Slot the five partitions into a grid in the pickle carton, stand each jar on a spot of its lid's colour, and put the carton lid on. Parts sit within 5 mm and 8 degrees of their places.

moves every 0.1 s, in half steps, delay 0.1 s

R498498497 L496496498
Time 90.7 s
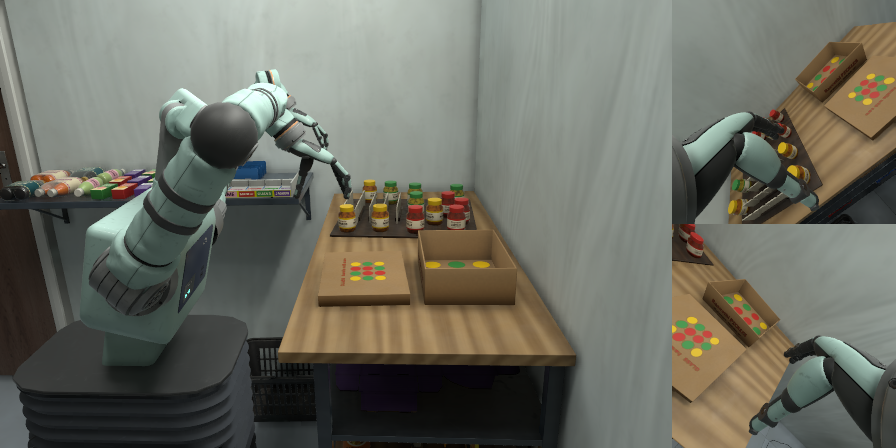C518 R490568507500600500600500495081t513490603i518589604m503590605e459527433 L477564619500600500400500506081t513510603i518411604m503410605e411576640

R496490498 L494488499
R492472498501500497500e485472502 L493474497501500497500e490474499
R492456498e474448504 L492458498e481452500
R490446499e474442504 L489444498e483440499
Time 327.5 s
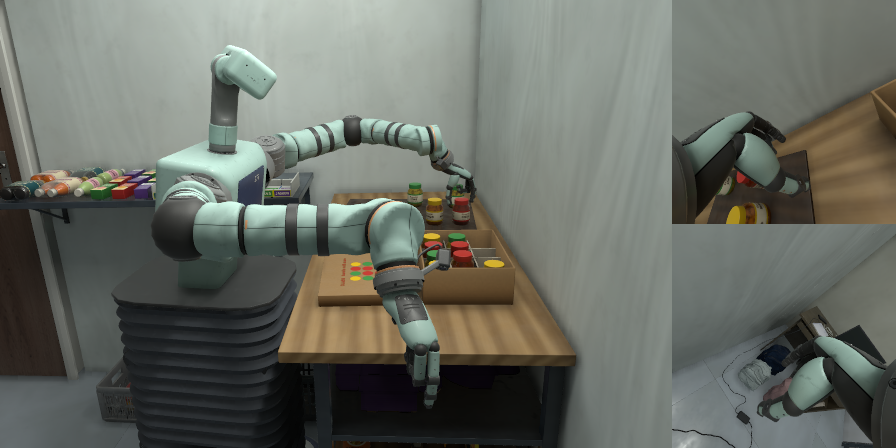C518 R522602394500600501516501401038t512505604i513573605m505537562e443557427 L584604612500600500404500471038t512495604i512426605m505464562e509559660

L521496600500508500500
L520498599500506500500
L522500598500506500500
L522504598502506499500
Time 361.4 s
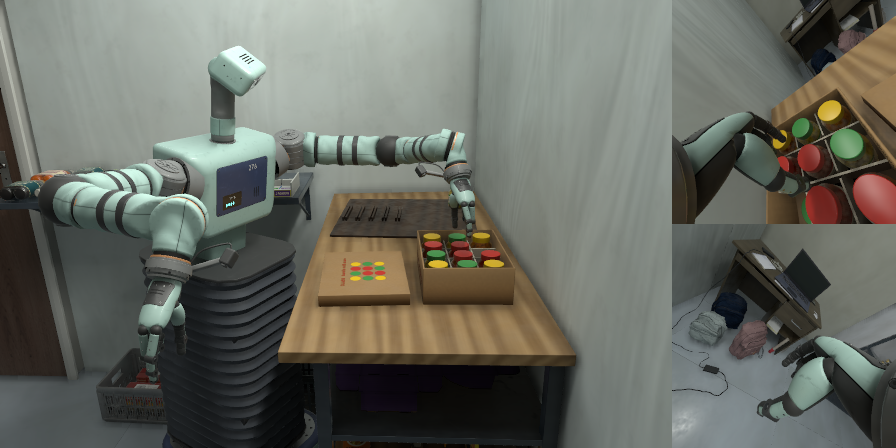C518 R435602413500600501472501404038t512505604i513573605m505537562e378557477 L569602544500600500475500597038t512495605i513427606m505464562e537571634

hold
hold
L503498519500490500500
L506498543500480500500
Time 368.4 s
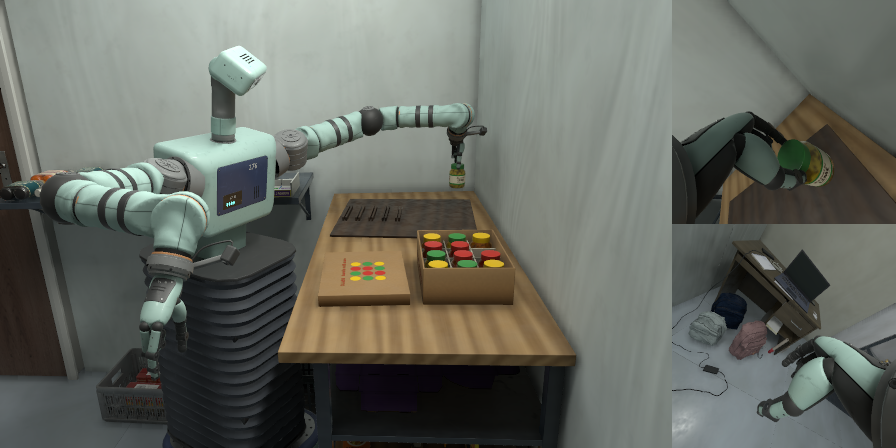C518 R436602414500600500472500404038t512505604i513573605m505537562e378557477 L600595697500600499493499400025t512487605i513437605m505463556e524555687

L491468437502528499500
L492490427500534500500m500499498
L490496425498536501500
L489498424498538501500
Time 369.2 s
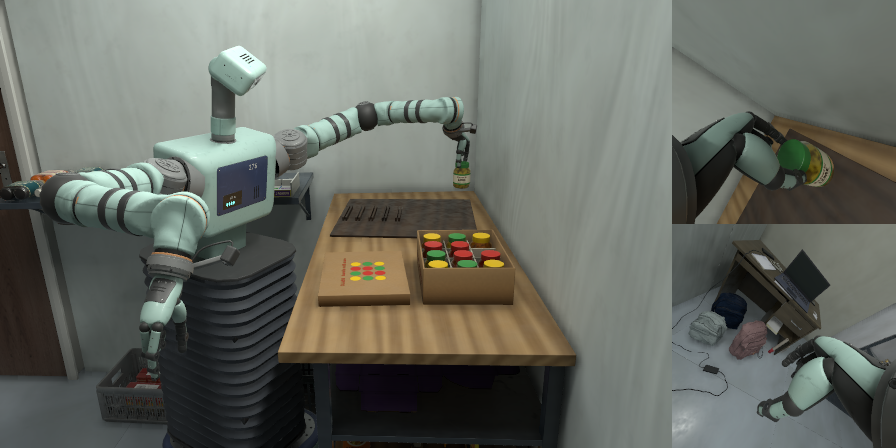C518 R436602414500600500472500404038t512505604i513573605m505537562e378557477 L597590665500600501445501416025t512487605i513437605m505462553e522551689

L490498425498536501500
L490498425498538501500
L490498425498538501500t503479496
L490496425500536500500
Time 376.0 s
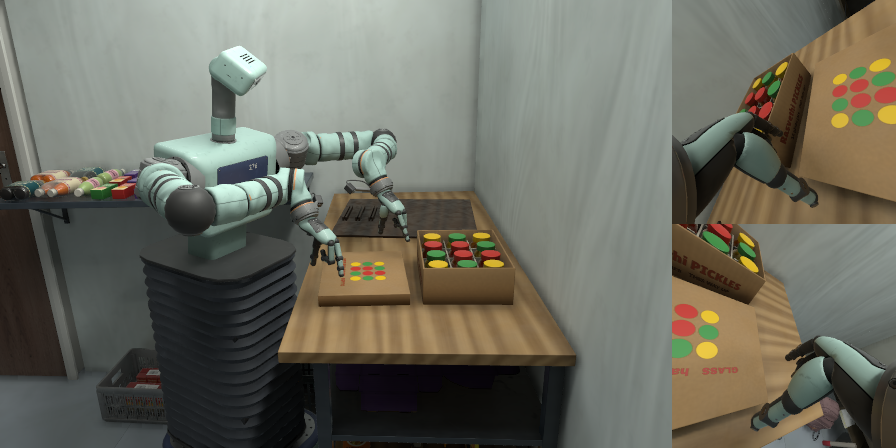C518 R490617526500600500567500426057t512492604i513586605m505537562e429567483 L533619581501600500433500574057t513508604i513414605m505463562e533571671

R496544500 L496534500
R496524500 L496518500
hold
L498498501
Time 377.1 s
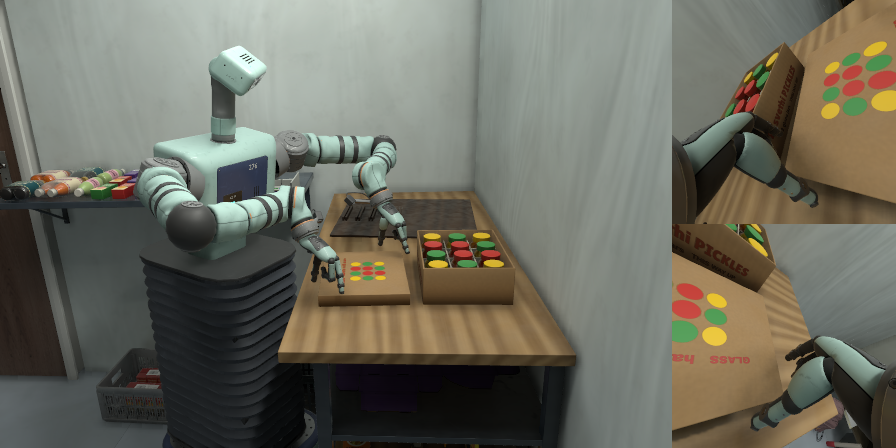C518 R490626525500600500567500426057t512492604i513586605m505537562e429574483 L533626580501600500433500574057t513508604i513414605m505463562e533576671

hold
R498512501500498500500t500507501i500492501e498522501 L497512499t500494500i500505500
R497526502 L496526500499498503500
R496530500 L497528499t500494500i500505500
R497524499498500501500t500504500i500496500 L497524499t499495500i499505500
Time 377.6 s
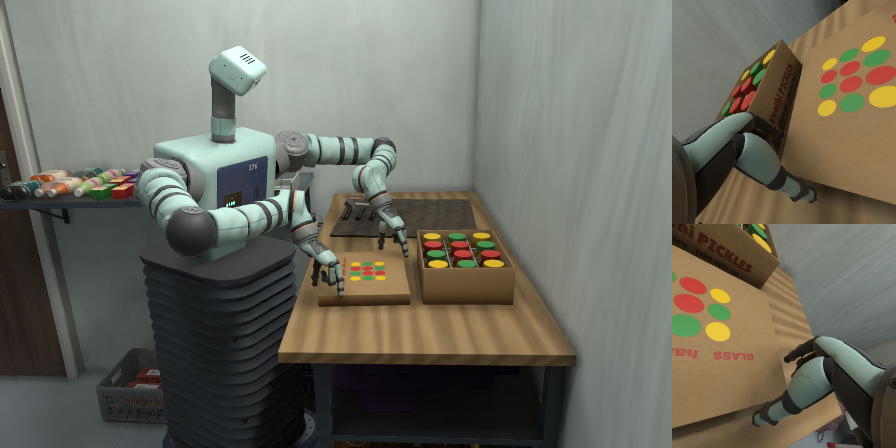C518 R489629525500600500568500427049t512497605i513580605m505537562e428578483 L533629580500600500432500574051t513504604i513418605m505463562e533579670

R497512499i500496500 L496512500t499494500i499506500
R498502501t500503500i500496500 Lt500494500i500506500
Rt500503500i500496500 Lt500494500i500501500
Rt500499500i500499500 Lt501496501i501504501
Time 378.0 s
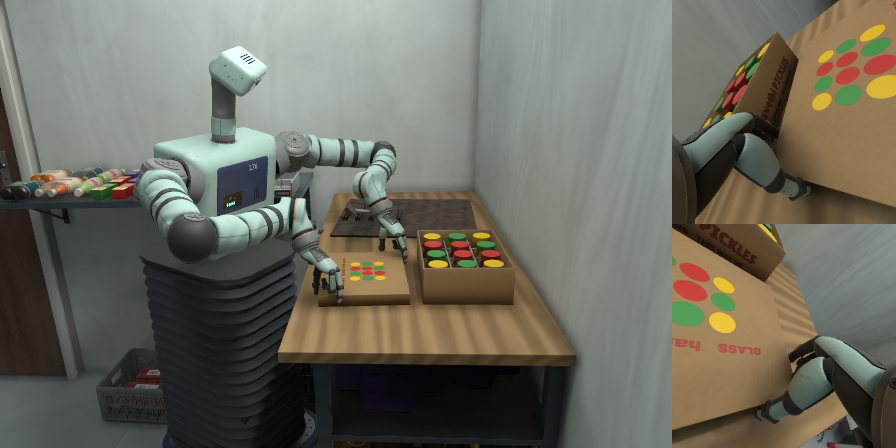C518 R489633525499600499568500427043t512501605i513576605m505537562e428580483 L533632580499600500432500573042t512498604i512424605m505463562e533581670

Rt501503500i500496500m500500499 Lt501492501i501508501m500500498
Rt501507500i501492500m500500497 Li501510501m500500497
hold
Rt502509500i501491500m500500497 Lt502493500m500500497
Rm500500497 Lt502492500i500506500
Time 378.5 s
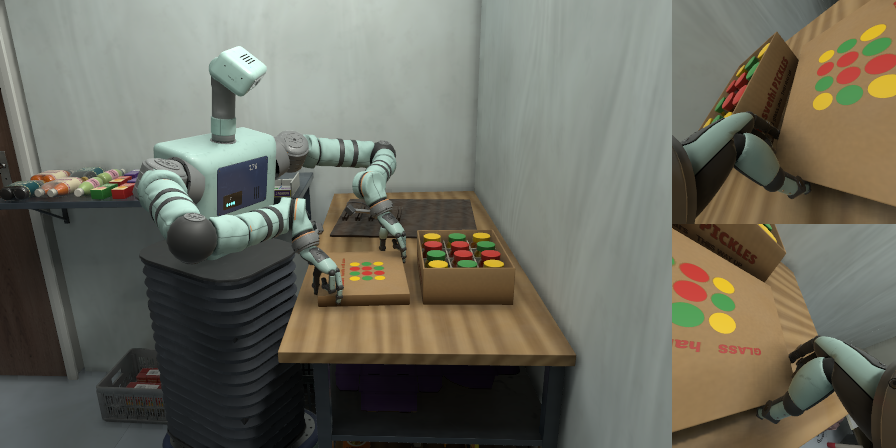C518 R489633525499600499568500427040t512503605i512574605m505537560e428580483 L533632580499600500432500573039t511497605i513427606m505463559e533581670

Rt502509500i501491500 Lm500500497
Rt502508500m500500497
R498494501 L497496499
R498486501 L497488499t503493500m500500498
R497476502i501491500m500500498 L497476499
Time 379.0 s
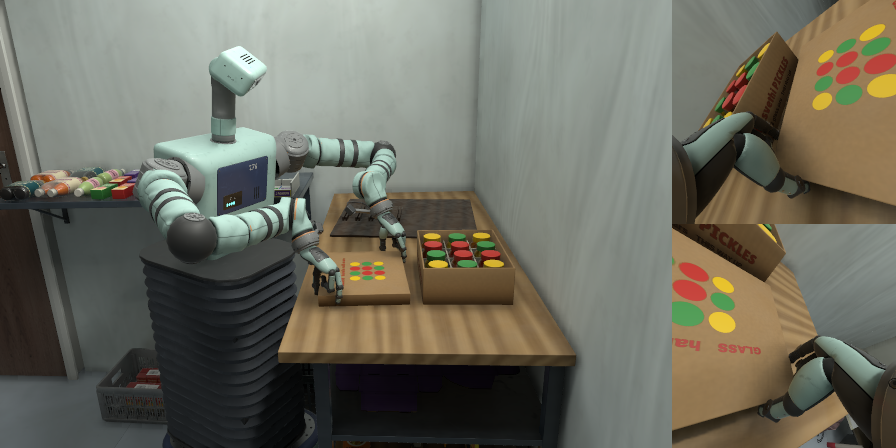C518 R489632525499600499568500427038t512505604i512573605m505537556e428580483 L533632580499600500432499573039t511496605i512427606m505463556e533581670

R498460504 L497460499
R499446503 L497446499m500500498
R498436501m500501498 L497436499
R498430501 L497428499
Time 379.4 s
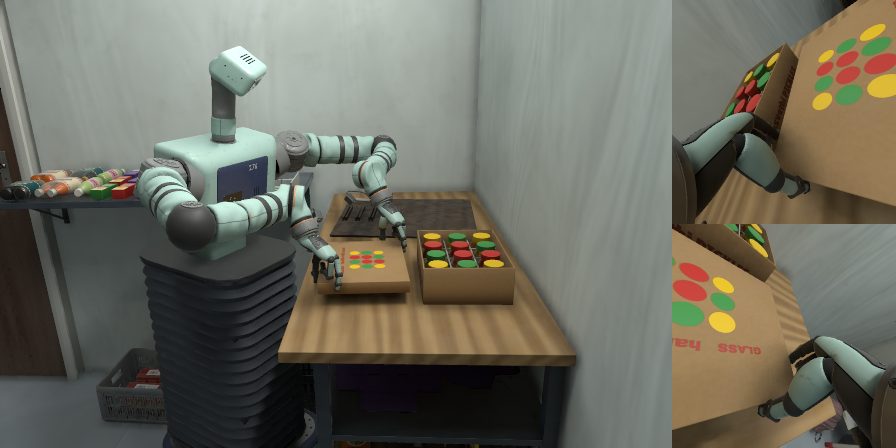C518 R489623525500600499568500426038t511505604i512573605m505537554e429574483 L533623580499600500432500573039t511496604i512427606m505463554e533576671

R498426501 L497426499
R498426501 L497428499
R499436503 L497436499
R498450501 L497448499
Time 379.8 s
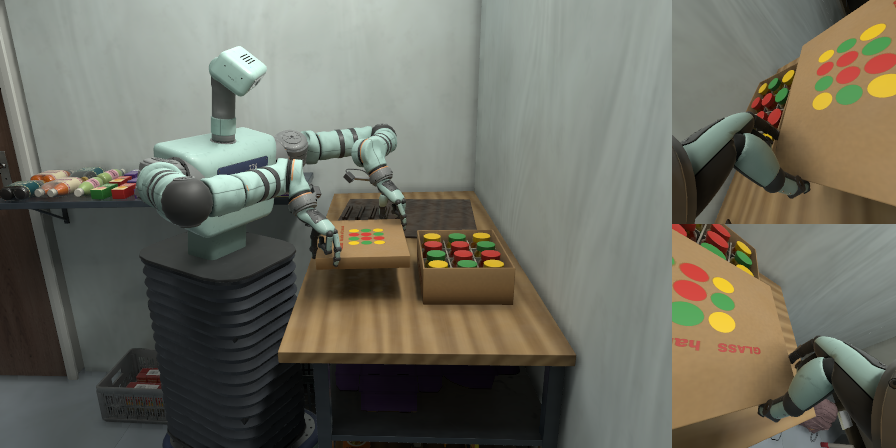C518 R489608525500600499568500427038t511505604i512572605m505538552e428562483 L533608580499600500432500573038t511496604i512427606m505463553e534567671

R498470501 L497468499
hold
hold
hold
R526496500e520518509 L524498497
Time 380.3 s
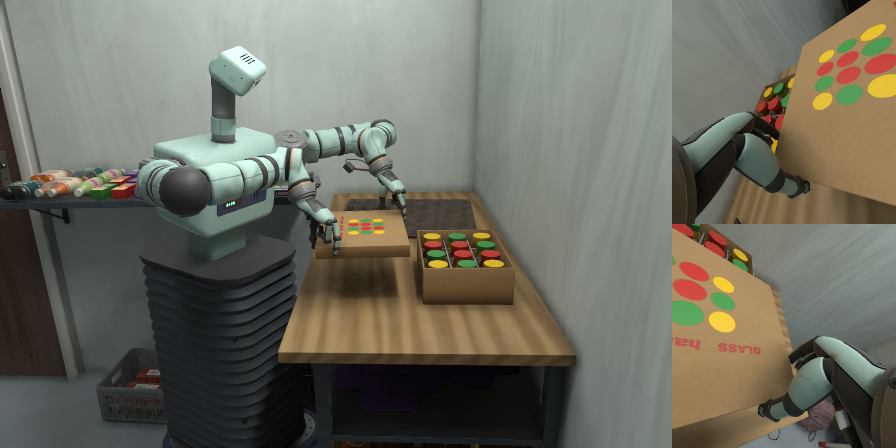C518 R489604525499600499568500427038t511505604i512572605m505538552e428557483 L533603580499600500432499573038t511496604i512427606m505463553e533563671

R553496497 L553500494498502501500
R572498497500502500500 L573502492
R581498496 L583500490499502498500t504491500i501508500m500499499
R583498497500502500500 L588498489499502498500
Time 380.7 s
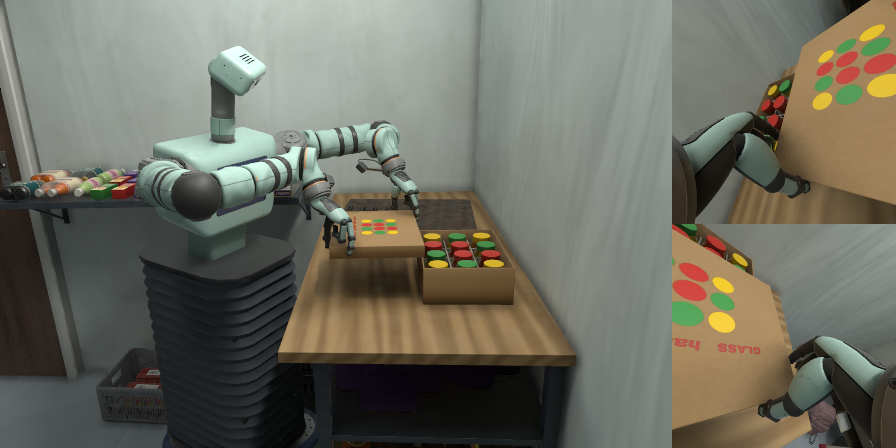C518 R499604524499600499567500426038t511505604i512572605m505538552e434561486 L543604579498600500433499574038t511496604i512427606m505463553e533565671

R583496497499502498500 L588498489499502498500
R582496495499502498500 L585498488499504498500
R581498496499502498500 L585498488
R581498496498502497500 L587496487499502498500
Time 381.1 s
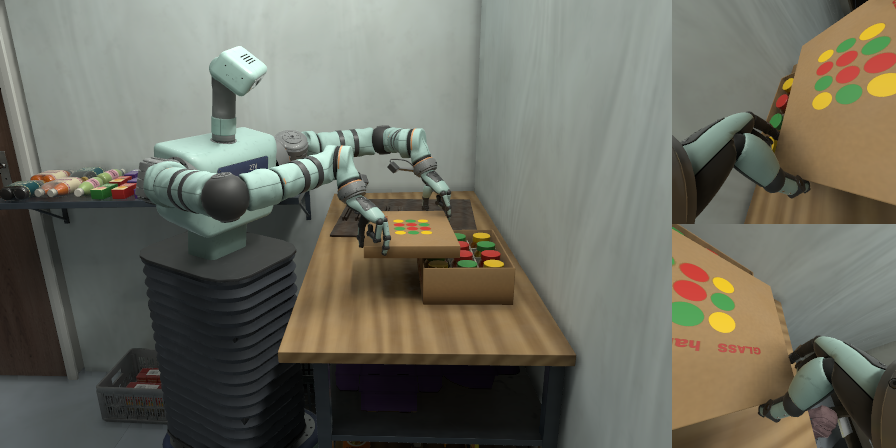C518 R518604523498600499566501425038t511505604i512572605m505538552e445564494 L563605577498600500435499576038t512495604i512427605m505462552e535568668

R583498497498502497500 L587496487
R583498497501502497500 L585498488498502497500
R578500495501502497500 L581502489
R560510497498502497500 L563510491499502498500
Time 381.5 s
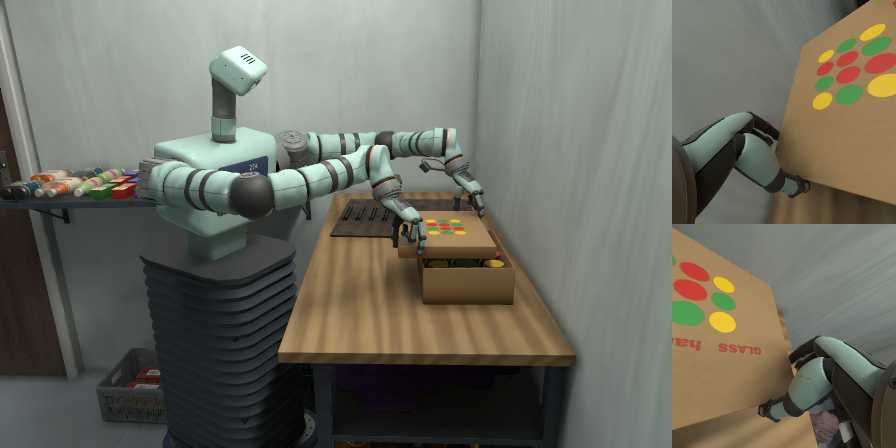C518 R537604522498600499564501423038t511505604i512572605m505538552e456567506 L583605575498600499436499577038t512495604i512427605m505462552e537571659

R538518500 L539518494
R516512499t504507500i501492500 L517512496
hold
R497496502
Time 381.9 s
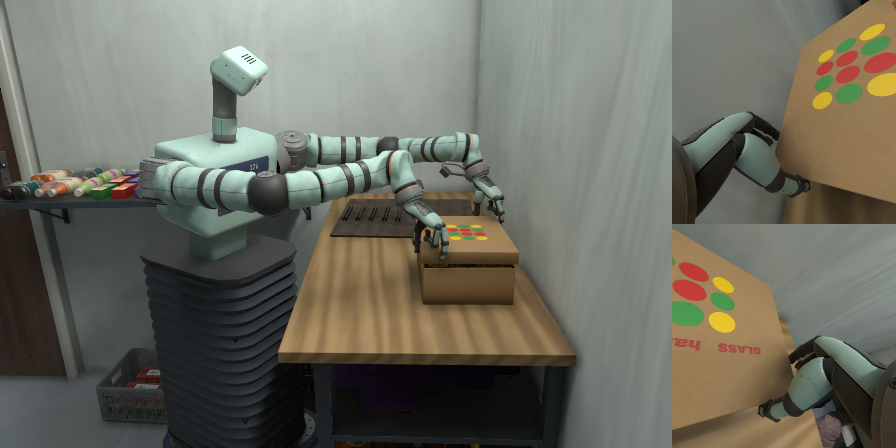C518 R547608521498600498563500423038t511505604i512572605m505538552e461568515 L594609574498600499437500578038t512495604i512428605m505462552e537574652

hold
L496498498
R498506504 L496504498
R498514504502500499500 L494510499499500498500
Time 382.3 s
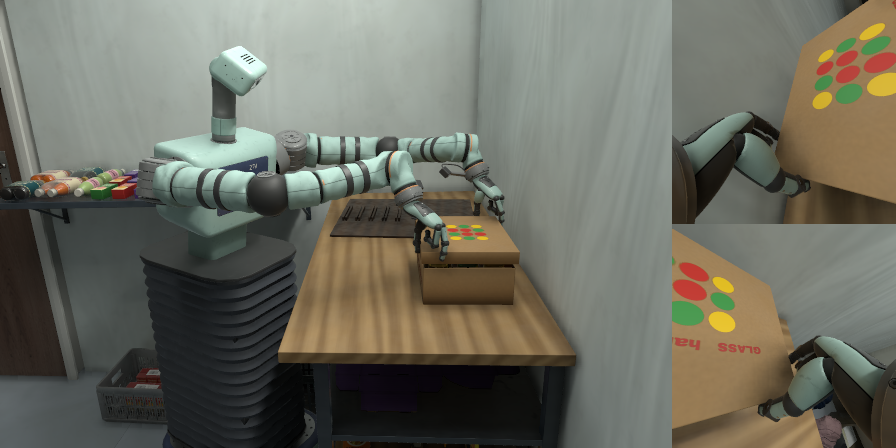C518 R547608521499600498564499423038t512505604i512572605m505538552e461568515 L594609574499600499437500577038t512495604i512428605m505462552e537574652

R497516502 L494514499
R495516503 L496514498
R497518502 L494516499
R497518502 L494518499
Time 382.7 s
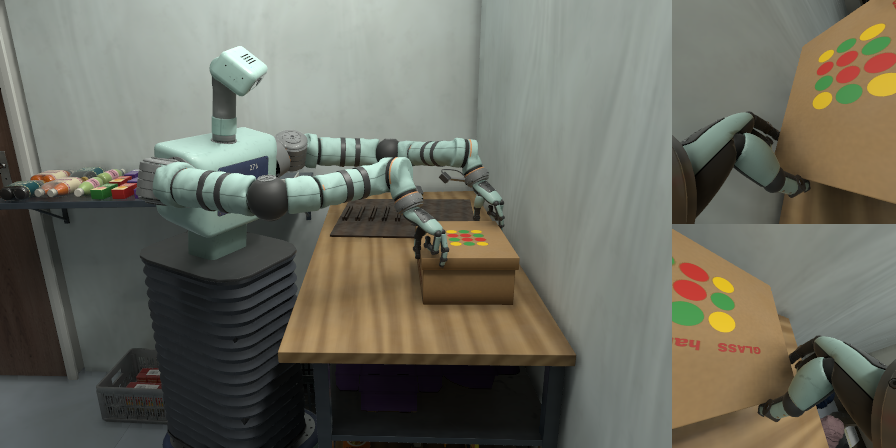C518 R547612521499600499563500423038t512505604i512572605m505538552e461571514 L594612574499600498437501577038t512495604i512428605m505462552e537576653

R497518502 L496518498
R497518502 L496516498
R497510502 L494508499t502492500
L493502497
